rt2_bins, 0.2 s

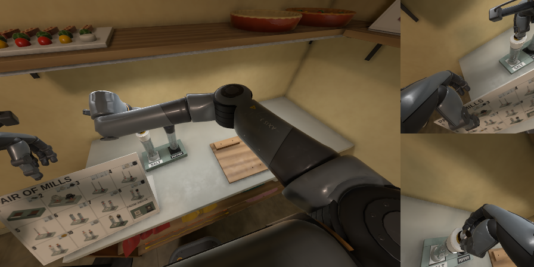R 608 119 262, 1 1 -100, 89 -46 0, 17, tips 16 30 123, 25 65 124, 6 63 123, -13 42 57. L 434 356 337, -34 -9 -94, -90 -26 35, 59, tips 17 -9 124, 27 -85 125, 6 -85 125, -16 -85 121. Base. Head -16 47. Camera 127 -22 679, 66 -19 -73, -28 -96 0

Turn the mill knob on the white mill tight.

0 127 128 128 127 128 92 246 127 122 130 129 132 129 128 129 129 128 128 128 128 128 128 128 128 128 96 128 128 128 128 128 128 128 128 128 128 128 128 128 128 128 128 128
